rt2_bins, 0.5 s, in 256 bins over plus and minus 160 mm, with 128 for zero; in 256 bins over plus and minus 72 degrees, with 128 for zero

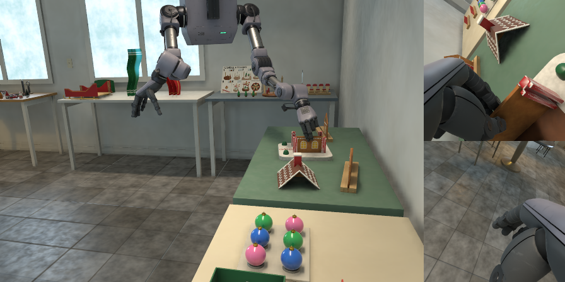R 571 -423 1040, 17 -1 -99, -57 -82 -9, 96, tips 15 -12 123, 26 105 124, 5 106 125, -16 106 122, -40 102 103. L 675 252 887, 20 24 -95, -90 43 -8, 1, tips 15 -38 124, 21 -53 125, 5 -53 125, -12 -43 55, -28 -40 51. Base. Camera 2006 -517 1299, -94 23 -26, 26 97 -5

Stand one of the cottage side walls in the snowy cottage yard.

0 128 128 128 128 128 128 0 128 128 128 128 128 128 128 128 128 128 128 128 128 128 128 127 128 139 128 128 128 231 128 132 128 128 122 128 128 122 128 128 128 129 128 128 128 128 128 128
